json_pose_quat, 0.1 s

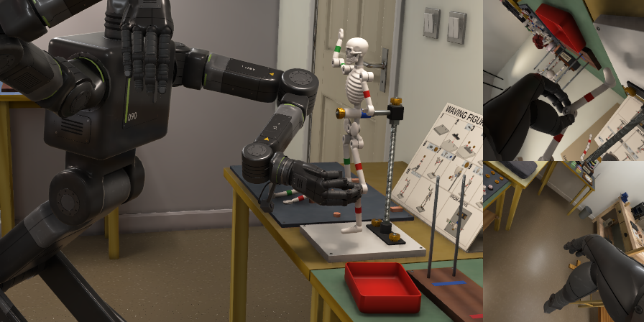R 406 -456 429, 0 0 -100, 50 -86 0, 96, tips 15 -12 123, 21 106 124, 4 106 125, -13 107 122, -28 104 102. L 583 68 142, 82 58 1, -57 79 22, 11, tips 17 -31 125, 23 -58 124, 5 -55 123, -10 -43 56, -22 -42 51. Base. Camera 1025 -1501 617, -40 88 -25, 91 42 3
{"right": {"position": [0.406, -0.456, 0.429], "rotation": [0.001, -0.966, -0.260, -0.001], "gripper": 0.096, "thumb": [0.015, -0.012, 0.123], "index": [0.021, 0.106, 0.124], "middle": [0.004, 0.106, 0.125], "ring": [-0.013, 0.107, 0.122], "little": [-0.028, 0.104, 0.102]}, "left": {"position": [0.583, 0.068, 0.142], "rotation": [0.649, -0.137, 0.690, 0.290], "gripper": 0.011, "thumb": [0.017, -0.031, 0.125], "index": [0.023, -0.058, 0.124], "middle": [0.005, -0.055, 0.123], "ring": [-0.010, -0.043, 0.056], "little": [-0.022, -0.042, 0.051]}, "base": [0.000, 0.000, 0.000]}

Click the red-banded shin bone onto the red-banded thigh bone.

{"right": {"position": [0.407, -0.458, 0.428]}, "left": {"position": [0.579, 0.069, 0.143], "rotation": [0.654, -0.134, 0.689, 0.282], "gripper": 0.000, "thumb": [0.019, -0.063, 0.112], "index": [0.022, -0.047, 0.120], "middle": [0.005, -0.046, 0.118], "ring": [-0.011, -0.043, 0.055], "little": [-0.021, -0.041, 0.052]}, "base": [0.000, 0.000, -0.001]}
